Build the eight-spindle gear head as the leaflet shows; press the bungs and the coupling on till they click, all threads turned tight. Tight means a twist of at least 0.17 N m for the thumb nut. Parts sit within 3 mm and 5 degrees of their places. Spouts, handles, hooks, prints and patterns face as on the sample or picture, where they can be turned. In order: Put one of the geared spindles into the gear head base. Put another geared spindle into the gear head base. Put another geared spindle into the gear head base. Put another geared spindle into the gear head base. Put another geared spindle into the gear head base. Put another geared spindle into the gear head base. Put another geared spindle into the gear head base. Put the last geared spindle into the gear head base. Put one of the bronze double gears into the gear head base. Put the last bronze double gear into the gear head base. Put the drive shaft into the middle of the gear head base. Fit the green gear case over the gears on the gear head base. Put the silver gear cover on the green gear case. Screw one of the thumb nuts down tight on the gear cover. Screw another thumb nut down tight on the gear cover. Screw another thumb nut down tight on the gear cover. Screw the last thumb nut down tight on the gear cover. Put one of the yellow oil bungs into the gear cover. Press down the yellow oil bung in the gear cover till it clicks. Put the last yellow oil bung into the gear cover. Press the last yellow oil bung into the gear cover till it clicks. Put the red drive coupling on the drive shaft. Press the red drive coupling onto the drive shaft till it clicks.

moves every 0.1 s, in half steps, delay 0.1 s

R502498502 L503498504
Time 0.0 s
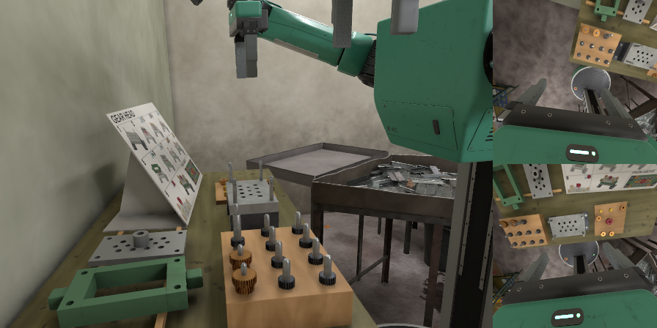C514 R500500425501600501483499599110e507454517 L532491342499600500483500598110e611435292

R503498508
R503498516500500500460
R505498538500500500460
R510498567498500500460
R514500589498500500466
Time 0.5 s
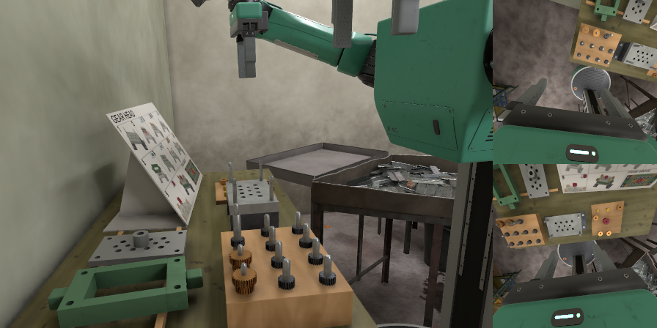C514 R502499435501600500483500599038e509455525 L532491342500600500483500598110e611435292

R514500601e530512592
R514508605
R514520605 L502498500
R514540605
R514560605500500502500e550550597
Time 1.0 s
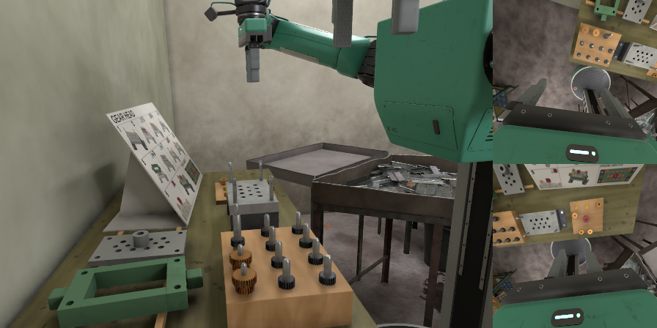C514 R505506464500600500483500599036e519463552 L532491342500600500483500598110e611436291

R514572605e559552595
R514576605e567558592
R513570595e567556580
R512560581
R510542555
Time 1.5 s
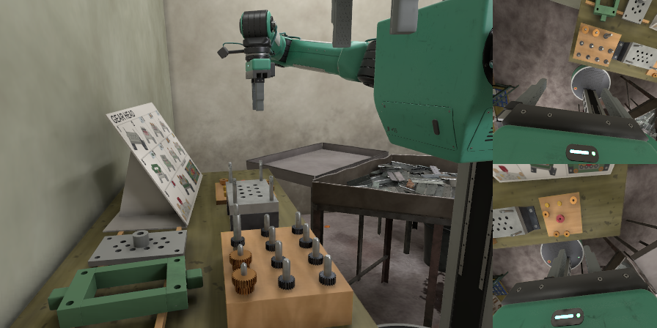C514 R509524487500600500483500599036e537477576 L532491343500600500483500598110e611436292

R505522530
R502508512
hold
hold
hold
hold
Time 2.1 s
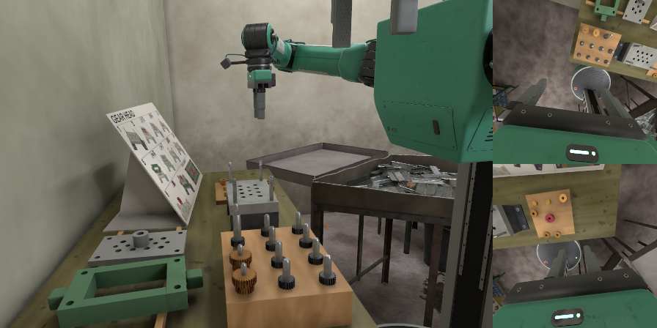C514 R509527492500600500483500599036e541480579 L532491343500600500483500598110e611436292

hold
hold
R504496501
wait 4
L504498497500498500500
L505498491500494502500
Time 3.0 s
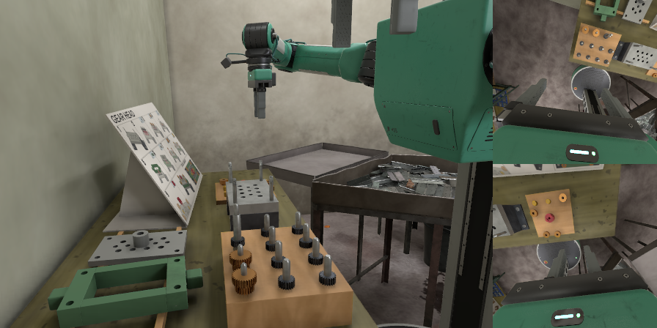C514 R509527492500600500483500599036e541480579 L532491342500600500482500598110e611436291

L507498484500490502500
L510498478502486502500e519508493
L512498474503482504500e525510492
L515500469505478503500e529516489
L516502465505476503500e532522486
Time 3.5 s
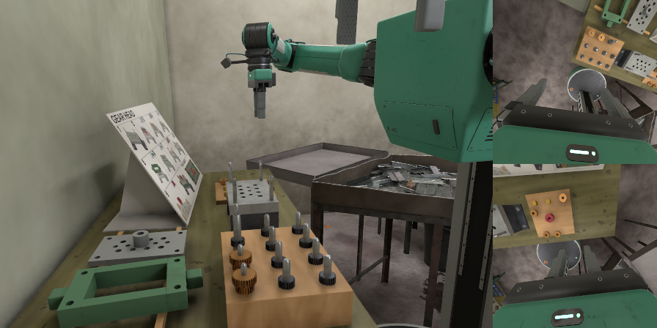C514 R509527492500600500483500599036e541480579 L534491336497600503468497595110e617439289

L517504460505472503500e534526484
L519506460507470503500e536532484
L522510462509468503500e538536483
L522514462511466502500e538542483
L520518462513464502500e535548482
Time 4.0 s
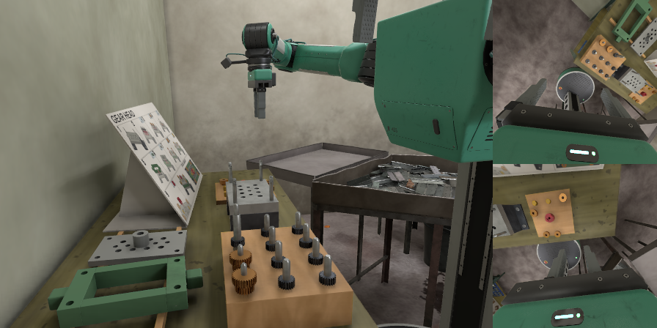C514 R509527492500600500483500599036e541480579 L540494324492599510439487578110e628450284

L520522466514464502500e533556482
L519526470514464500500e529562481
L514532477516464497500e521564482
L510536486518466497500e515566483
L507538493518466497500e509572484
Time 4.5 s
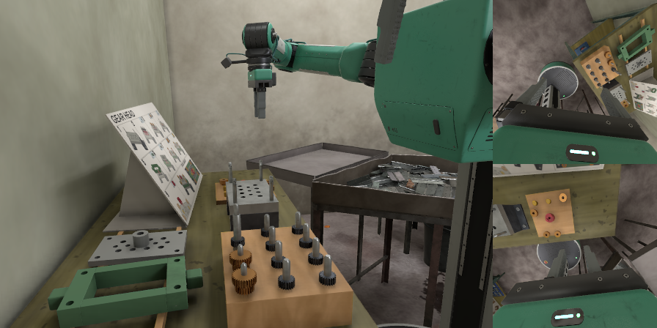C514 R509527492500600500483500599036e541480579 L543503317488597523416478550110e636468278

L502540502517468495500e497576484
L496542511519472493500e485574486
L489542520519474491500e475578486
L485540531519476491500
Re500500498 L479536540516480489500e454578492
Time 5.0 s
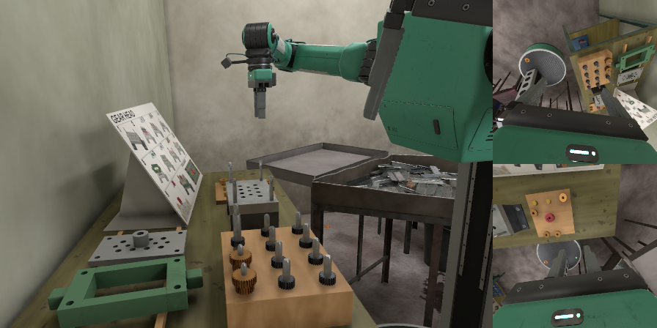C514 R509527491500600500483500599036e541480579 L540514321488593536406478525110e632488275

L476532549514482487500e438582493
L470528560512486488500e428572496
L469524564508488488500e423558501
L467518569506490487500e419542504
L470512572502492487500e410530510
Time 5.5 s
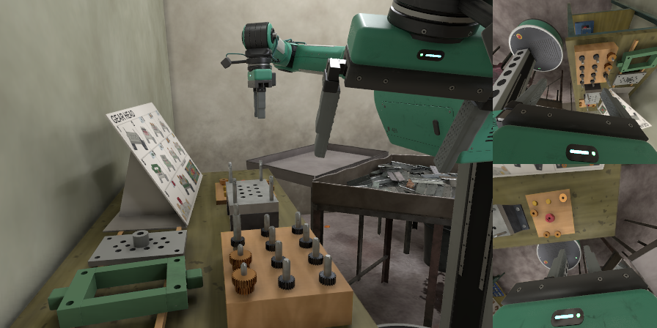C514 R509527491500600500483500599036e541480579 L531522339495590544401490509110e613505274

L472508574498492488500e411520512
L474506574496494489500e409510516
L476502571494496489500e412498518
L480498569490496492500e412488522
L483496566486494492500e418482521
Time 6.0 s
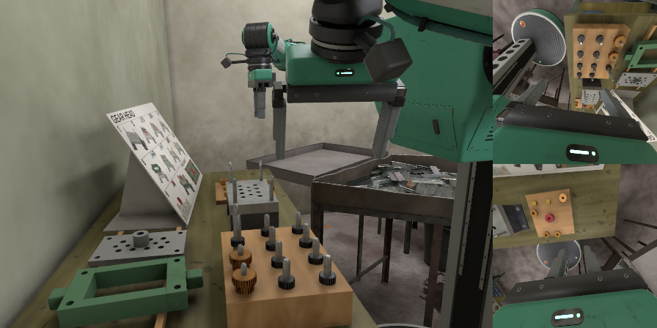C514 R509527492500600500483500599036e541480579 L524523359502593537400501504110e589506279

L487496563485494495500e419474526
L490496557485496497500e426466529
L493494550483496497500e432464528
L494496544481494497500e436460530
L494496538482494499500e446458528
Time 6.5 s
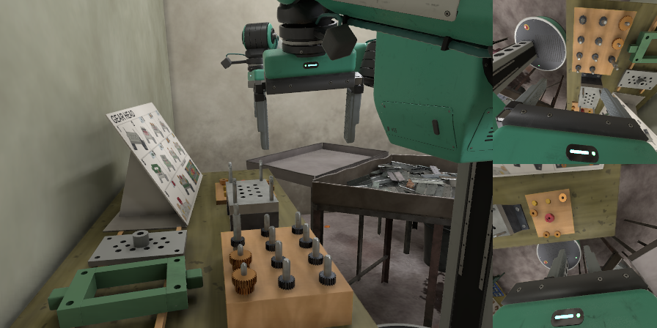C514 R509527492500600500483500599036e541480579 L521523372505597523400505499110e569497286

Re497494496 L495494531482494501500e454458526
L499496527484494503500e462460525
L500496522484494503500e466462524
L499494518486494502500e470466524
L498496514486494502500e475472519
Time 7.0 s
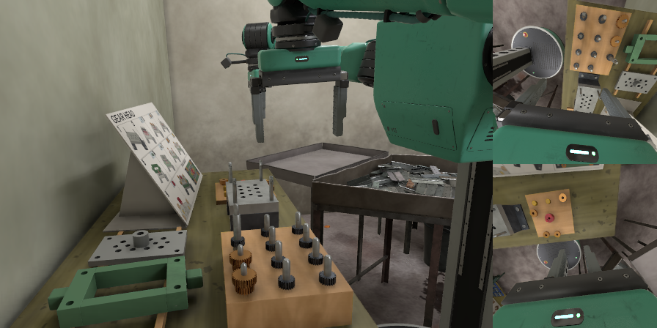C514 R509527492500600500483500599036e541479579 L520522379502600508400503492110e559485293

L500498510488496502500e480476516
L501496506492496503500e488480512
L501496504494498503500
R502498498 L502498502496498501500
L502498502
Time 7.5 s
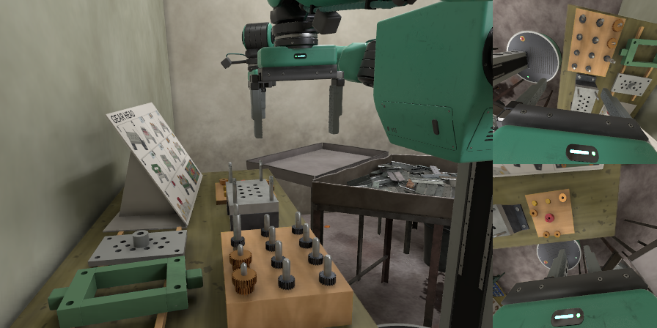C514 R509527492500600500483500599036e541479579 L519522381500600500401500488110e555481297

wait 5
L504498499
hold
hold
hold
L505504495500500500460
L507514495498502502460e505502495
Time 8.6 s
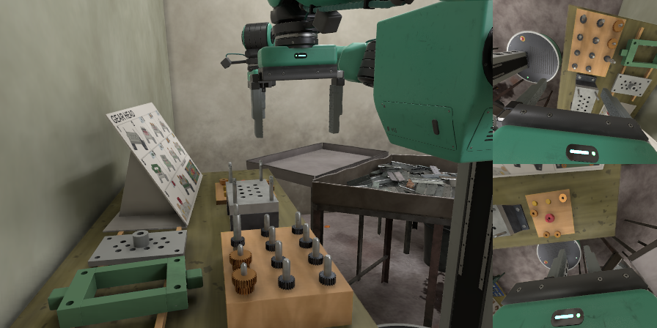C514 R509527492500600500483500599036e541479579 L520522381500600500401500488101e556481297

L507532495498502502460e504508497
L504550497500500500460
L502564500502500500461
L502570500500500500500
L502570498
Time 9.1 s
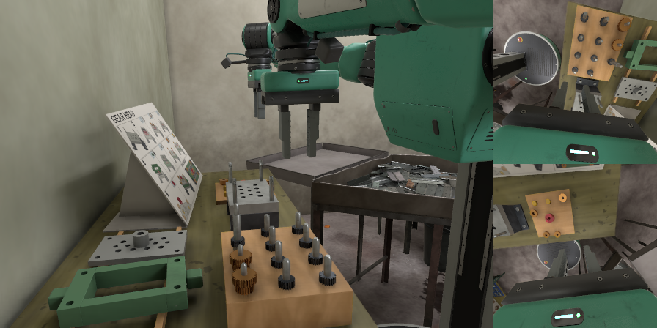C514 R509527492500600500483500599036e541479579 L520537381500600500401500489022e556487295

L502566500
L504558499
L504546499
L502528500
L502512500
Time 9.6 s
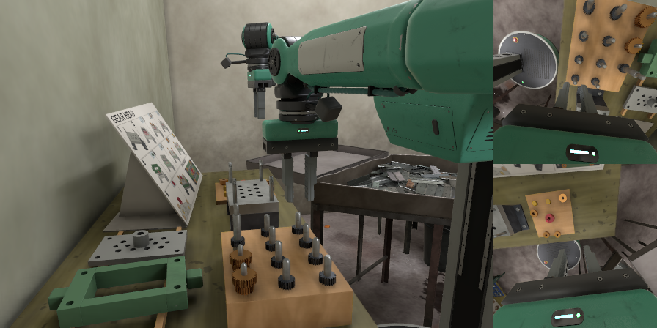C514 R509527492500600500483500599036e541479579 L520551381500600499401500489022e556495295

hold
hold
hold
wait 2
L500502500
L500508500
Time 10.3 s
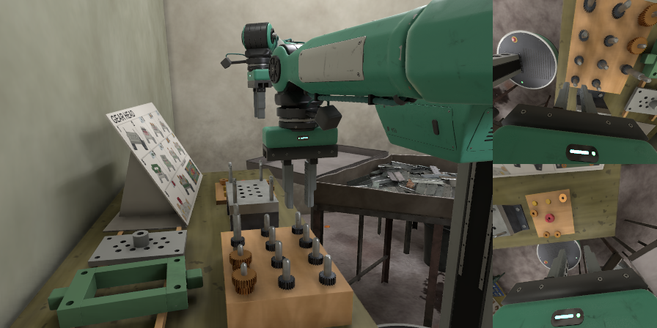C514 R509527492500600500483500599036e541479579 L520552381500600499401500489022e556495295

L500518500
L502528500502498500500e500510502
L502530500
L502528498500500502500
L502520500
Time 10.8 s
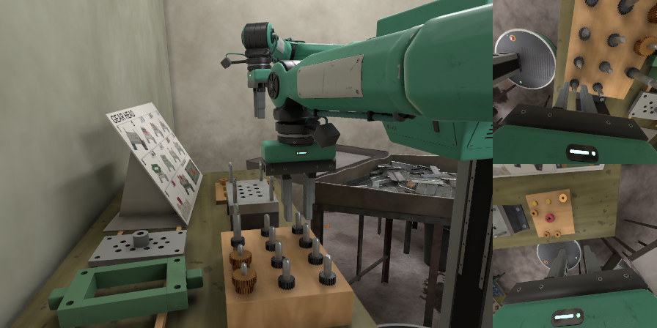C514 R509527492500600500483500599036e541479579 L520559380500600500401500488022e556498295

L502508500
hold
hold
L502498500500500500478
hold
hold
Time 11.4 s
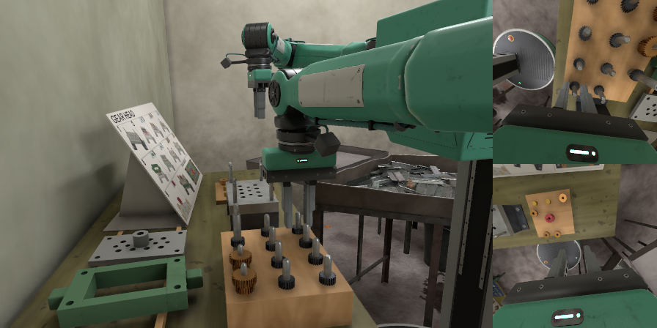C514 R509527492500600500483500599036e541479579 L520560380500600500401500489009e556499295

hold
L502496500
L502486500
L502472500
L502448500
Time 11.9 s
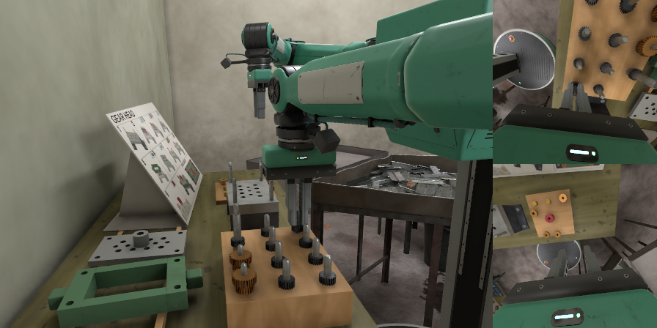C514 R509527492500600500483500599036e541479579 L520557381500600500401500489008e556498295

L502424502
L496410513
L486412527e472452523
L474418547
L465426565
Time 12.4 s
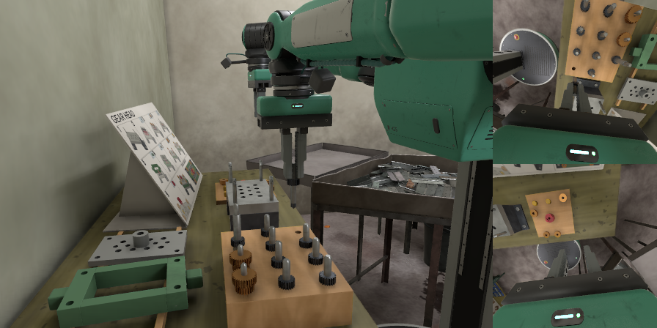C514 R509527492500600500483500599036e541479579 L515533388500600500401500489008e550486300

L459444576
L455466581
L462500572
L471530554
L485548529
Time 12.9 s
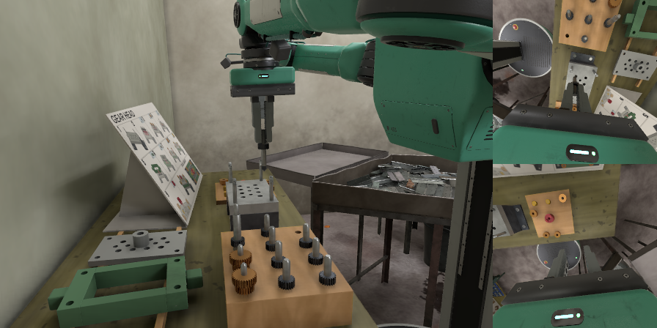C514 R509527492500600500483500599036e541479579 L505532407500600500401500489008e535483319

L495550509
L500536500
L502520500500500500500e498506502
L504506499
hold
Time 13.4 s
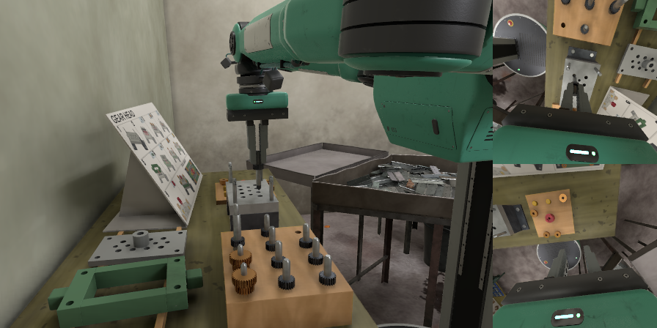C514 R509527492500600500483500599036e541479579 L505539408500600500401500489008e534487320

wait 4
L502498500
hold
hold
hold
L504508497
L506518497
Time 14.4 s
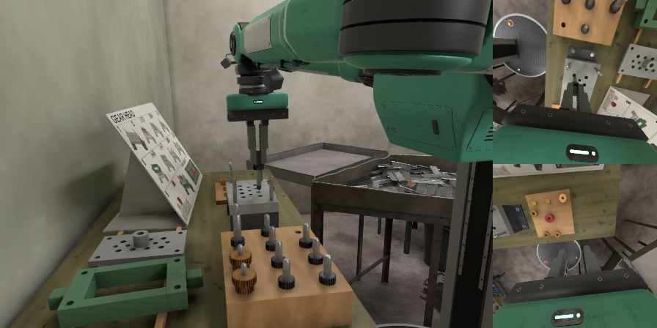C514 R509527492500600500483500599036e541479579 L505540408500600500401500489008e534487320

L504522497
L502522500
L502514502
L502506502
L500502500
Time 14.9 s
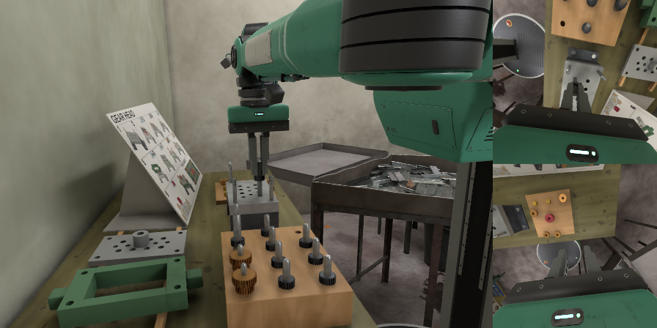C514 R509527492500600500483500599036e541479579 L505545408500600499401500488008e534490320

L500502498
L501502496
L503502495500500502500
L506502497
L506502499
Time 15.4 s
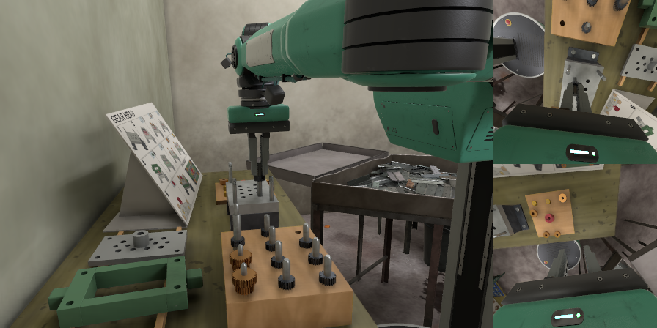C514 R509527492500600500483500599036e541479579 L505545408499600500401499489008e534490319

L504504501
L500504502
L500504500
L502504498
hold
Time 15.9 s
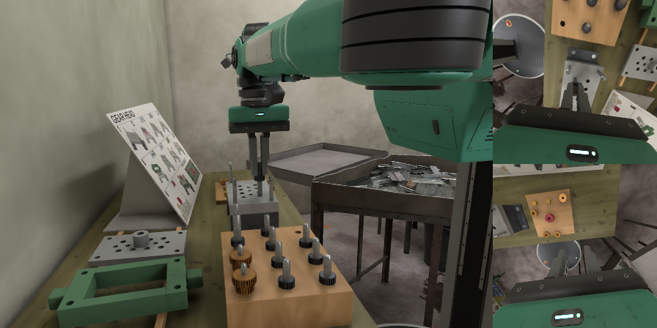C514 R509527492500600500483500599036e541479579 L505545408500600499401500489008e534490320

hold
L502500498
L502498498
L500498500
L500500500
L502500498
L501502496
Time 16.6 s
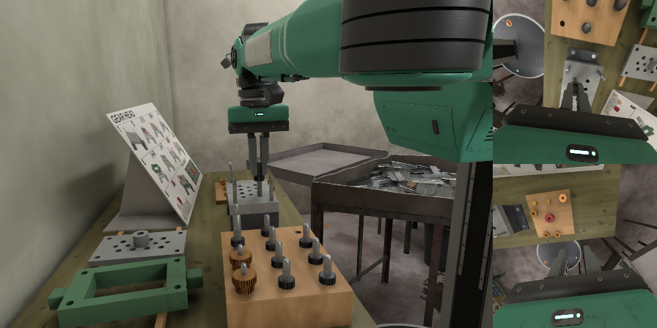C514 R509527492500600500483500599036e541479579 L505545408500600499401500489008e534490320

L503502495
L506502497
L506502499
L504502501
L500500502
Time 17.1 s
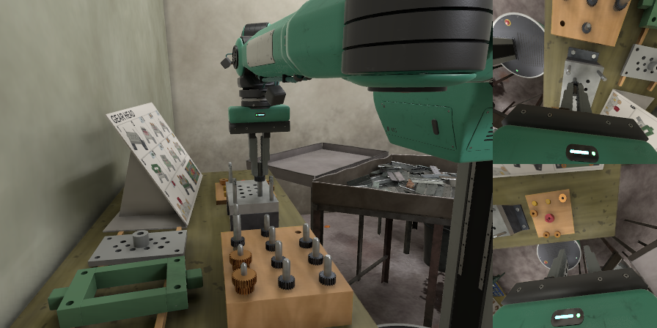C514 R509527492500600500483500599036e541479579 L505545408499600499401499489008e534490320

L500498500
hold
L502500498
hold
hold
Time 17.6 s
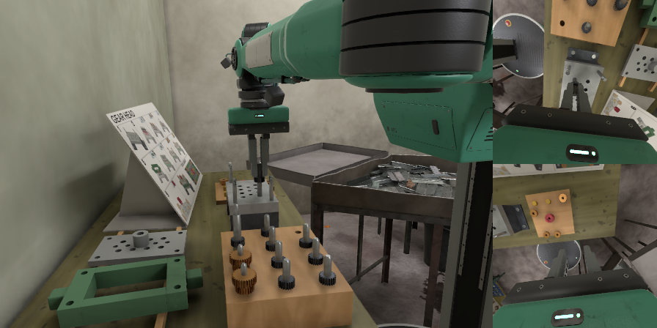C514 R509527492500600500483500599036e541479579 L505546408500600499401500489008e534490320

hold
L504506499
L504514499
L502526498
L502532498
L502524500
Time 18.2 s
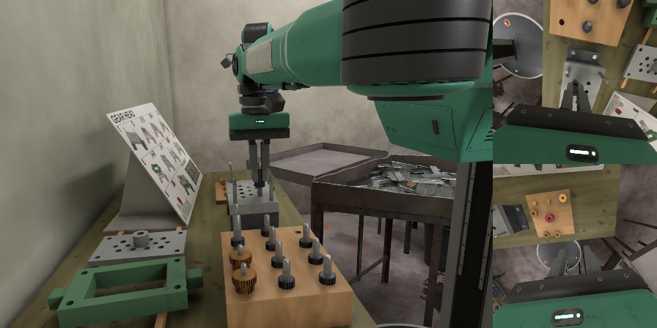C514 R509527492500600500483500599036e541479579 L505551408500600499401500489008e534494320

L502512500
hold
L502500500500500500514
hold
hold
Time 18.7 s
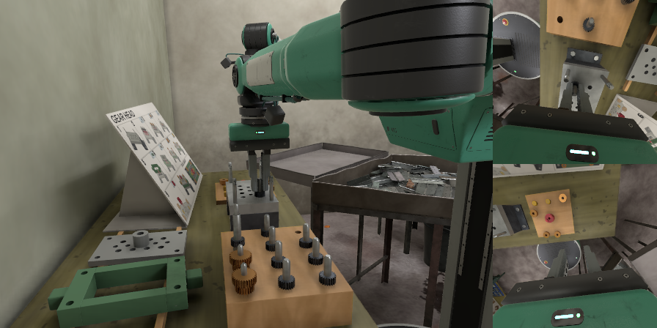C514 R509527492500600500483500599036e541479579 L505553408500600499401500489022e534494320

hold
L504496497
L504486497
L502470498
L503448493
L503436483
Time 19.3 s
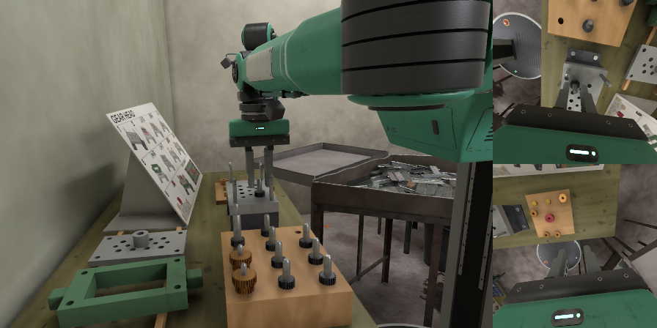C514 R509527492500600500483500599036e541479579 L505548408500600499401500489022e534491319

L506450456
L507474426502500500500
L510502405e560502424
L508524397e564510428
L507548415500500500500
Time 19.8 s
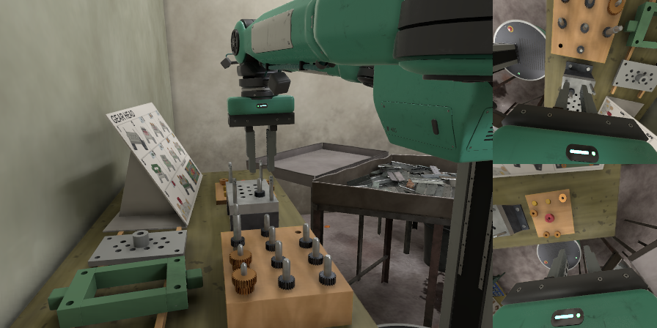C514 R509527492500600500483500599036e541479579 L506541390500600500401500489022e547489304

L506568442
L503570469
L502562489
L502540498
L502520500
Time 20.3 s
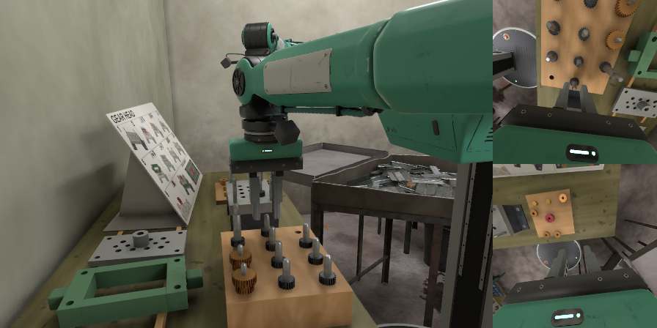C514 R509527492500600500483500599036e541480579 L507558379500600500401500489022e553498298

L502506500
hold
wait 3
L504498501
L504498501500500500478
hold
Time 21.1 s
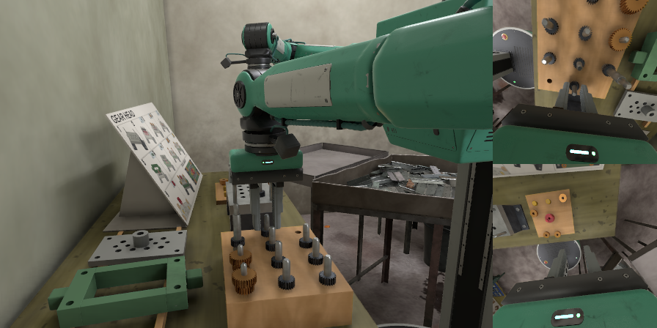C514 R509527492500600500483500599036e541479579 L507560379500600500401500489021e553498298

hold
hold
L502498500
L502490500
L502478500
L502454500
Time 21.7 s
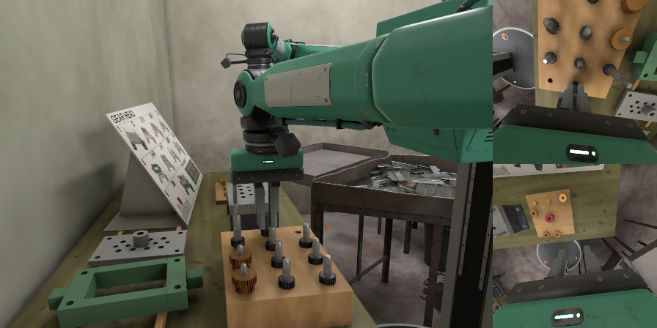C514 R509527492500600500483500599036e541480579 L507559379500600500401500489008e553497298

L502432500
Re498500500 L499424506e495460505
L495426517
L487444541500500500500
L479466565
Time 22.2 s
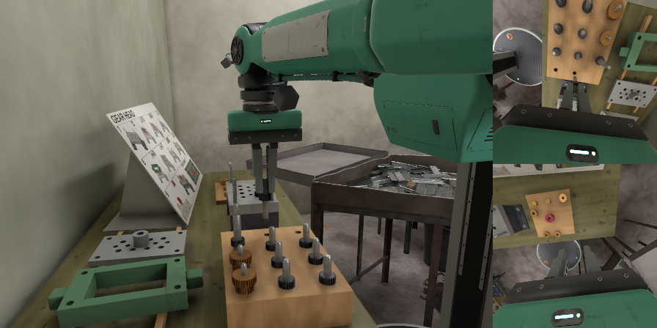C514 R509527492500600500483500599036e541479579 L505540384500600501401500489008e549488302

L471484578
L470494584
L475500576
L480504560
L488508537
